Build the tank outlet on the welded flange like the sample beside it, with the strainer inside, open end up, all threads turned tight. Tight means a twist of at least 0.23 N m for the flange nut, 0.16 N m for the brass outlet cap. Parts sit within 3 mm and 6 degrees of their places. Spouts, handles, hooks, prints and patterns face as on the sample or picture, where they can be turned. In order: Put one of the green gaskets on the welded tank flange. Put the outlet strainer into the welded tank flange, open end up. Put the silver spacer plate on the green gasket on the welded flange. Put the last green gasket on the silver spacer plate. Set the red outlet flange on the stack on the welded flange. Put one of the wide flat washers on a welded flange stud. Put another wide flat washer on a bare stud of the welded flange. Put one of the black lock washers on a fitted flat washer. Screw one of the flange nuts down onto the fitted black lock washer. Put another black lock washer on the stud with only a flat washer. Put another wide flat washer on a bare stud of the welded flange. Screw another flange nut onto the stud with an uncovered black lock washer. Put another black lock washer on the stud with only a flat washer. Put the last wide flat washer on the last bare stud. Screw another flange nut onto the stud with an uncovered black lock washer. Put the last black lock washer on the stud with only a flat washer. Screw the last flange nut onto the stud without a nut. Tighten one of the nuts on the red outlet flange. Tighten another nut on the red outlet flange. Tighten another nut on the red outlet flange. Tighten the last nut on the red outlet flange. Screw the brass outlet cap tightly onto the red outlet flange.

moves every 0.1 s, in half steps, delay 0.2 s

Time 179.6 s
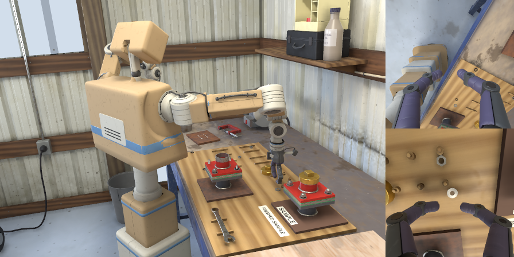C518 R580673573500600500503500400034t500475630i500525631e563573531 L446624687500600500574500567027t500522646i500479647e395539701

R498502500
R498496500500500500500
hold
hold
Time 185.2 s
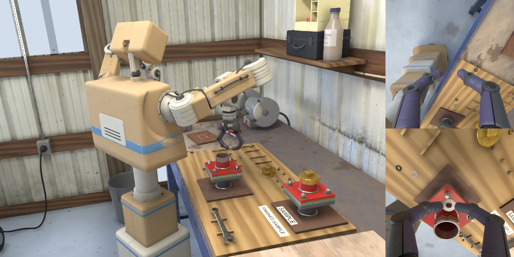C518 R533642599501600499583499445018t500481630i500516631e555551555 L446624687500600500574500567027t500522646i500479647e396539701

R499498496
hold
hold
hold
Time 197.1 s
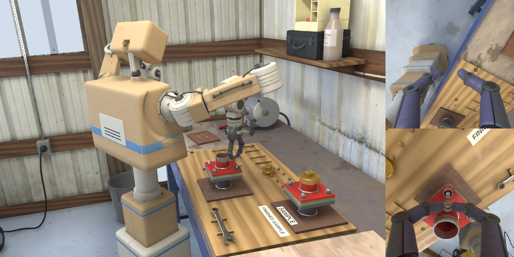C518 R537643574500600500445500416012t500482630i500511631e559553531 L446624687500600500574500567027t500522646i500479647e396539701

R500528498
R500526498
R498522498
R498516498
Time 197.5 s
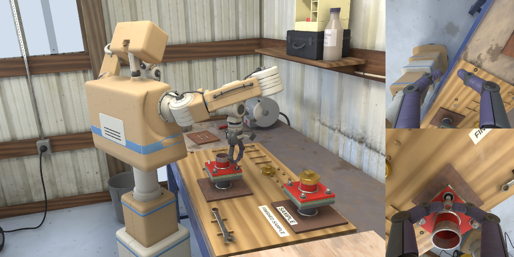C518 R537649574500600500445500416012t500482630i500511631e560557532 L446624687500600500574500567027t500522646i500479647e396539701

R498512498
R498508498
R500504498
R500502498
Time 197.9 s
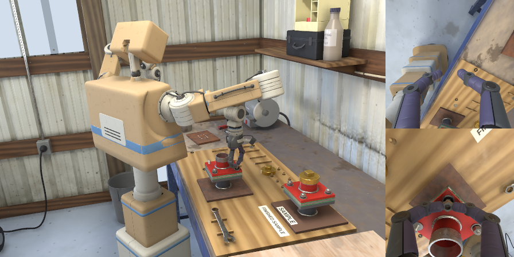C518 R537652574500600500445500416012t500482630i500511631e561559533 L446624687500600500574500567027t500522646i500479647e396539701

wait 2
Rt500504498i500493496
Rt500501499i500498499
Rt500499500i500501500
Rt500497500i500503500
Rt500496500i500503500
hold
Rt500500499
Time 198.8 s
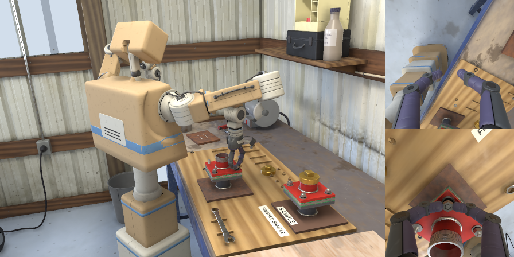C518 R537653574500600500445500416016t500480630i500513631e561560533 L446624687500600500574500567027t500522646i500479647e396539701

Rt500503500i500504500
Rt500504500
R508500497
R518500495
R518500501
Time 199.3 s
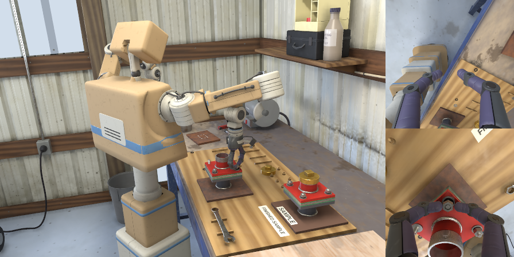C518 R538653574500600500445500416019t500481630i500517631e561560533 L446624687500600500574500567027t500522646i500479647e396539701

R512498512
R487498524
R465498525i500499499
R458498506
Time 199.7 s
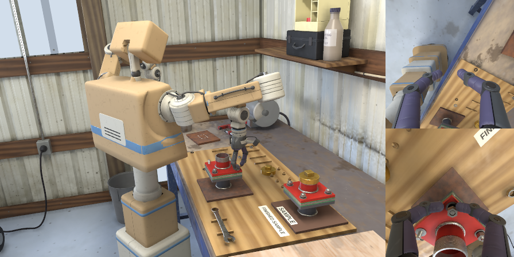C518 R541653575500600499445500417021t500482630i500520632e561560534 L446624687500600500574500567027t500522646i500479647e396539701

R470498478i500494497e499494496
R499498464i500497499
R528498468i500499500
R537498491
